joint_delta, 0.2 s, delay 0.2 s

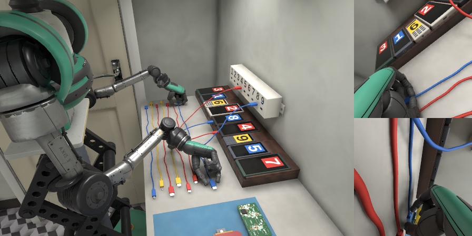R joints 9 13 -45 95 -50 -94 23, 413 -199 860, -1 -84 -54, 100 -2 0, 12, tips 14 29 124, 15 67 126, 7 44 74, -10 40 66, -21 39 60. L joints -4 12 13 105 23 -66 -15, 443 328 847, 0 0 -100, -100 8 0, 0, tips 18 -38 105, 19 -53 108, 7 -45 62, -10 -42 56, -22 -41 51. Torso joints 363. Base. Camera 213 -686 1418, 18 83 -52, 97 -25 -6

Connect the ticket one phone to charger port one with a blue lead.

R499500501499502500500488t501504500i501494500m500500500r500500500l500500499 L500500500500499500500501t501495498i501505496m500500501r500500500l500500500 B500500500
